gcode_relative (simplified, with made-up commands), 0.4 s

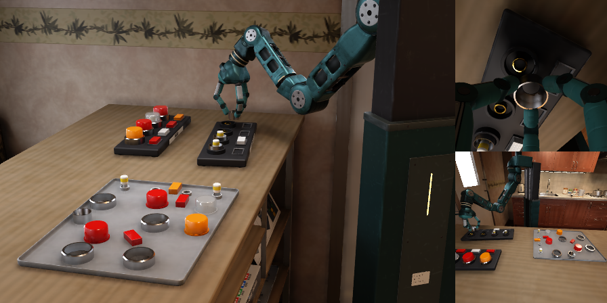R 529 244 921, 0 0 -100, -47 -88 0, 34, tips 0 -24 152, 20 12 152, -25 14 152. Base. Camera -1274 779 1405, 91 -26 -31, -28 -96 -1

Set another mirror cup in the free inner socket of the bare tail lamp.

G91 G1 X-7.6 Y6.6 Z5.9 A0.0 B0.0 C1.0 S19.4
